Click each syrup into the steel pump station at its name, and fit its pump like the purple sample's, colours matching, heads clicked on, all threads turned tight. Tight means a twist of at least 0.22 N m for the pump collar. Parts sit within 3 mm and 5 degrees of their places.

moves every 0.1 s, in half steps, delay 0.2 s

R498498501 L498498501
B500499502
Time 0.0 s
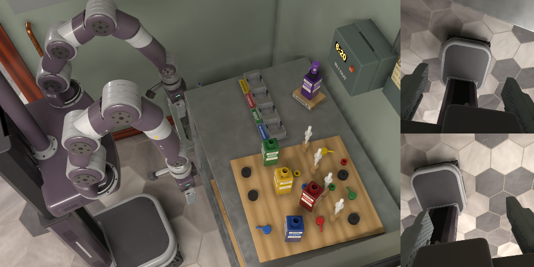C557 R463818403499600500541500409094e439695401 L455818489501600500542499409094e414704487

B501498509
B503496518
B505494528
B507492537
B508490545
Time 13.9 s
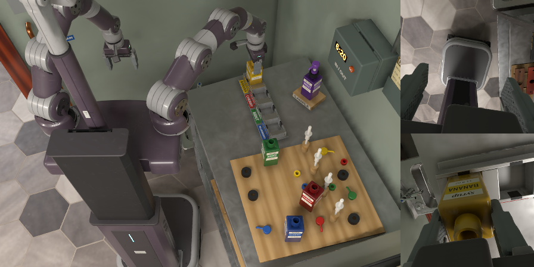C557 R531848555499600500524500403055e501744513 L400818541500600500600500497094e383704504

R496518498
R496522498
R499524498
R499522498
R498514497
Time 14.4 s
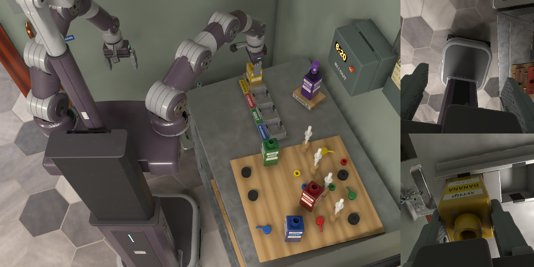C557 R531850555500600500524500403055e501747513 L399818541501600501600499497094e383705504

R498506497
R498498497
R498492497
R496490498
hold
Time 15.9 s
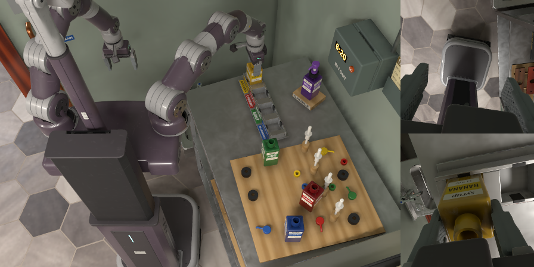C557 R531850555500600500524500403056e501747513 L399818541501600501600499497094e383705504

R497496499
R497490499
R497488499
hold
hold
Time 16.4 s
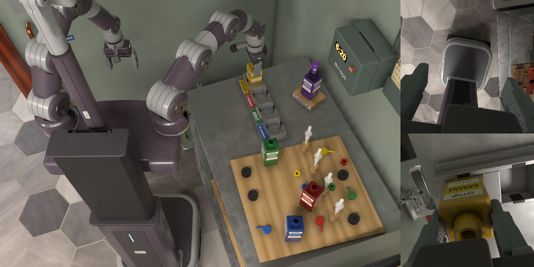C557 R531850555500600500524500403056e501745513 L400818541500600500600500497094e383704504

R496494498500500500500
hold
hold
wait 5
R496496498500500500516
hold
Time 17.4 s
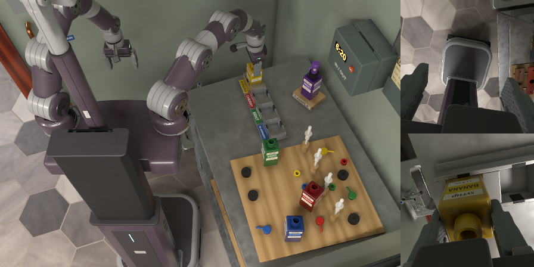C557 R531850555500600500524500403055e501745513 L400818541500600500600500497094e383704504

R498498497
hold
R499496498
R497478499
R498456497
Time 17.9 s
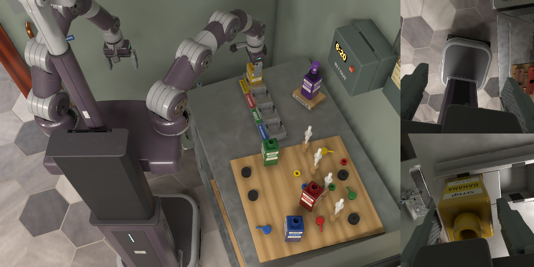C557 R531850555500600500524500403071e501745513 L400818541500600500600500497094e383704504

R502434487
R506426471501498502500
R514442441501494502500
R521464413500490500500
R527482396498488501500
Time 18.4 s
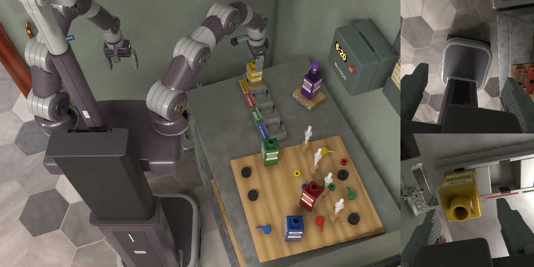C557 R533836550499600501526501403071e501732508 L400818541501600500600499497094e383704504

R529492388498488501500
R529498383498488501500
R529498383499488498500
R529498383499488498500
R529498383497488499500
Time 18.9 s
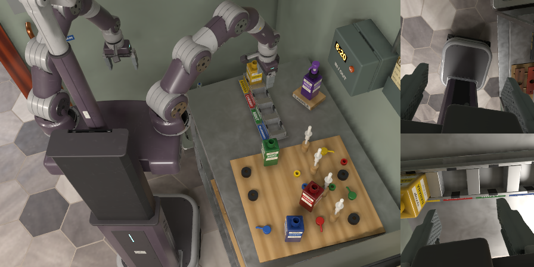C557 R541834522499600501536501407071e507722493 L400818541500600500600500497094e383704504

R529500383498488501500
R531500382498488501500
R531498382497488499500
R528498382499488498500
R529498383499488498500
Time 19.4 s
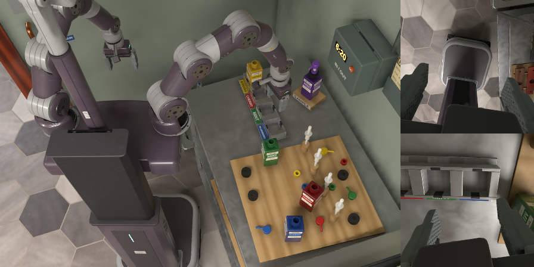C557 R549834493499600501546501411071e514718476 L400818541501600500600499497094e383704504

R529500383497488499500
R529500383497488499500
R529500383498488501500
R530500381498488501500
R531498380499488498500
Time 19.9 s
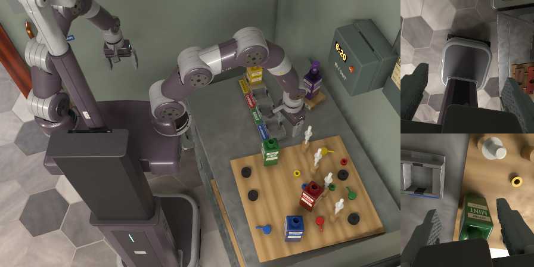C557 R557834464499600501556502417071e519718458 L400818541501600500600499497094e383704504

R530498381499488498500
R530500381497488499500
R528500382497488499500
R529500383497488499500
R528500386497488499500
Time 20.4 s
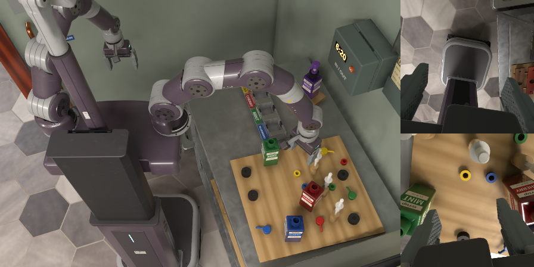C557 R566834435499600501564502423071e522723440 L400818541501600500600499497094e383704504

R525500397499490498500
R519500422499492498500
R510498450
R505498476497498499500
hold
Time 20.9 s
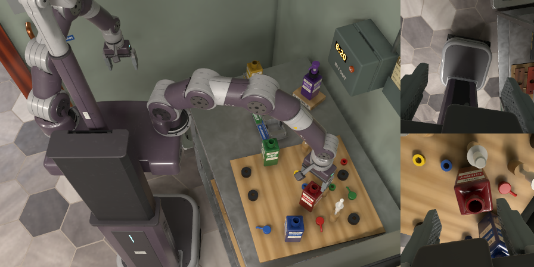C557 R572834412499600502570501429071e523730427 L400818541501600500600499497094e383704504

hold
R498498501500500500500
hold
hold
hold
hold
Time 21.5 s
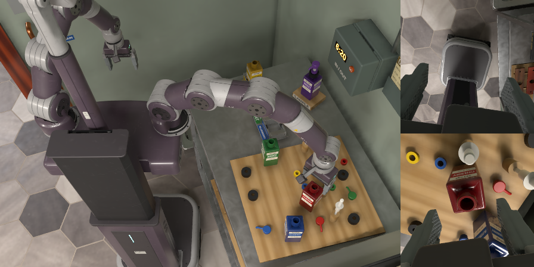C557 R573834412499600501570501429071e523730427 L400818541500600500600500497094e383704504

hold
R498500501
hold
R498498501
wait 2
R497508499
R498522501
R498538501
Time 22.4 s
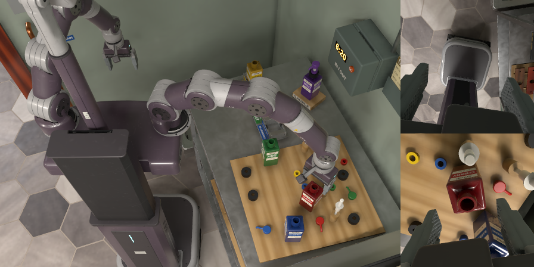C557 R573835412499600501570501429071e524731427 L400818541501600500600500497094e383704504

R498548501
R497552499
R499546498
R497536499
R498524501
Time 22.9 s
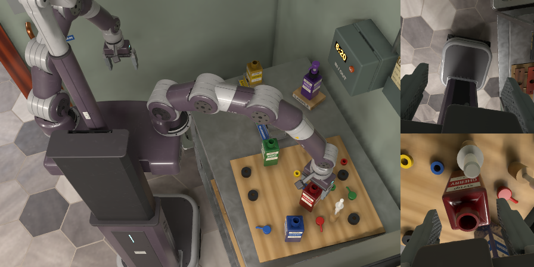C557 R573847412499600501570501429071e526740426 L400818541500600500600500497094e383704504

R498514501
hold
hold
R497498499500500500474
hold
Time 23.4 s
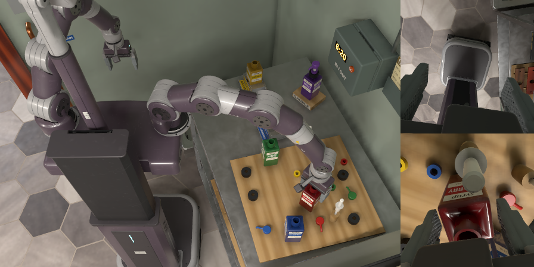C557 R573851412499600501570501429071e527743426 L400818541500600500600500497094e383704504

hold
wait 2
R497490502
R496476505500498500500
R488454519500494500500
R476434538500490500500
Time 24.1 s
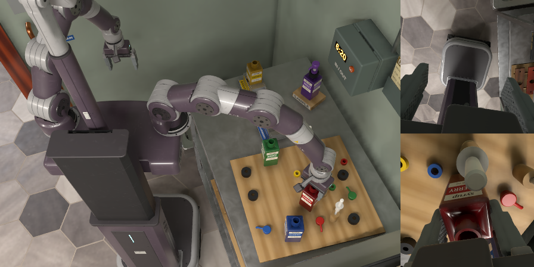C557 R572849412499600501571501429054e527741426 L400818541500600500600500497094e383704504

R462424557500486500500
R455422573500482500500
R451424582500478500500
R453426586501478502500
R456426586501478502500
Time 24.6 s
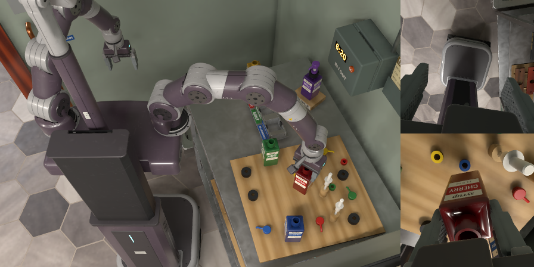C557 R563832427500600500580500439054e520721436 L400818541500600500600500497094e383704504

R456428586501478502500
R458430587500478500500
R460436591502478499500
R461452595503476501500
R460470602501474502500
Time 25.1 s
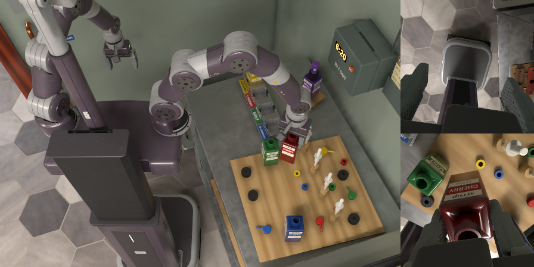C557 R553815449500600500590500456054e508704449 L400818541500600500600500497094e383704504

R462490606500474500500
R466506608500474500500
R469518609503474501500
R472528607503474501500
R475534607502474499500
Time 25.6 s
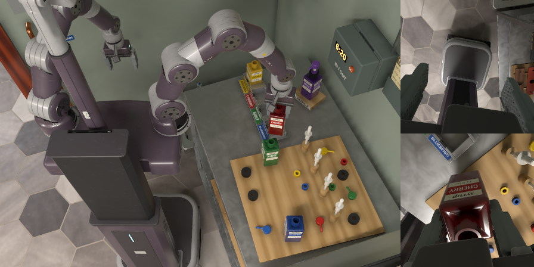C557 R544814476499600500597501477054e503702464 L400818541500600500600500497094e383704504

R477536606500474500500
R480536612500474500500
R483536610503474501500
R487536608503476501500
R490536610502474499500
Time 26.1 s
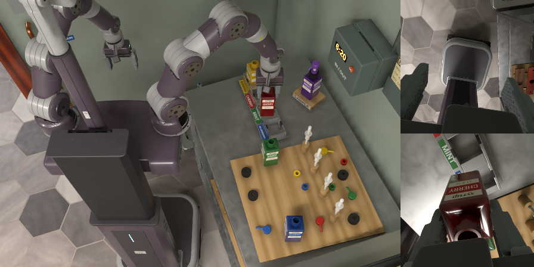C557 R538825504499600499600501500054e504710482 L400818541500600500600500497094e383704504

R493534606502476499500
R495534605502476499500
R495528586502480499500
R497516562502486499500
R499506533502492499500
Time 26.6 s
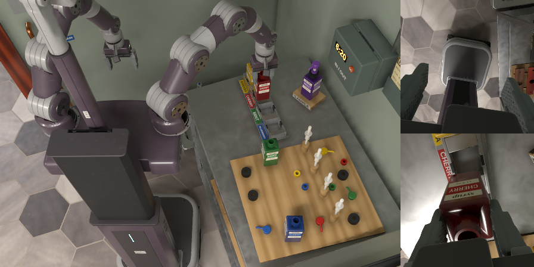C557 R536835531499600499598501521054e504724498 L400818541500600500600500497094e383704504

R498498513
R498496501
hold
hold
hold
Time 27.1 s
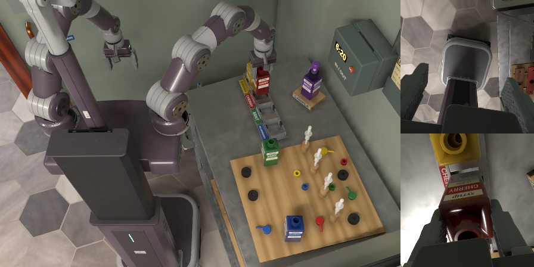C557 R536836535499600500597501524055e504727501 L400818541500600500600500497094e383704504

hold
R498494497
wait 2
R498494497
hold
R498496497
R498502497
R498510497
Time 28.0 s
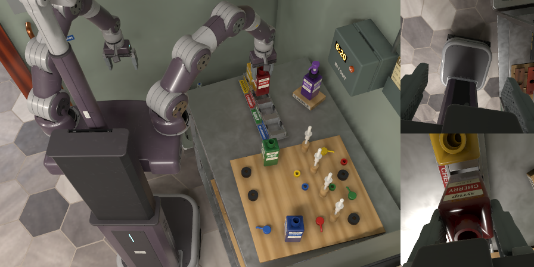C557 R536836535499600500597501524055e504727500 L400818541500600500600500497094e383704504

R496516498
R496518498
R497516499
R499516498
R499524498
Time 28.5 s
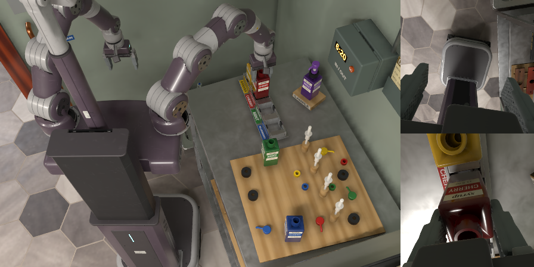C557 R536841535499600500597501524056e505731501 L400818541500600500600500497094e383704504

R498528497
R496526498
R497520499
R497518499
R499516498
